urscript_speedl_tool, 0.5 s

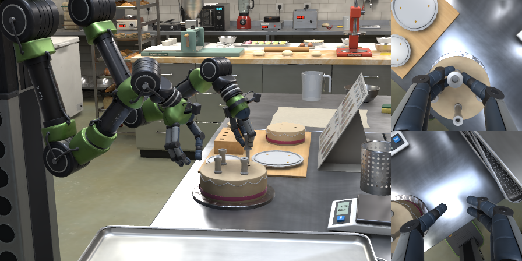R -24 455 1447, 25 94 -23, -67 0 -74, 37, tips 0 -27 145, 12 27 146, -12 27 146. L 143 496 1723, 27 95 18, 42 5 -91, 8, tips 0 13 145, 12 -12 147, -12 -12 147. Base. Camera 656, -1 26 97, 100 2 0

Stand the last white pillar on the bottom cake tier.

speedl(in_tool([0.000, 0.000, 0.000, 0.00, 0.00, 0.00]), a=5) # right
rq_move(181) # right
set_thumb([0.000, 0.000, 0.000]) # right
set_index([0.000, 0.000, 0.000]) # right
set_middle([0.000, 0.000, 0.000]) # right
speedl(in_tool([-0.008, 0.002, 0.024, 0.00, 0.00, 0.00]), a=5) # left
rq_move(255) # left
set_thumb([0.000, 0.000, 0.000]) # left
set_index([0.000, 0.000, 0.000]) # left
set_middle([0.000, 0.000, 0.000]) # left
set_base([0.000, 0.000, 0.000])
